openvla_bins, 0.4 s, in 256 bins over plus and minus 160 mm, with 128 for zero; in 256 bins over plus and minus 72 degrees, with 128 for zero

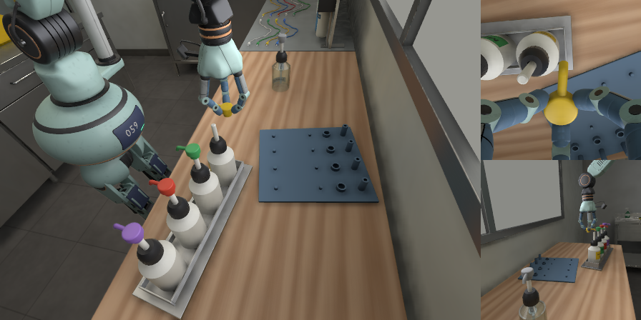R -32 -127 547, 8 66 75, 83 -46 32, 25, tips 0 -21 147, 18 10 146, -17 10 146. Base. Camera 556, -10 -67 -73

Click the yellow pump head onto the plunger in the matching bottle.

124 126 123 128 119 118 17 128 127 128 130 128 129 126 128 130 128 128 128
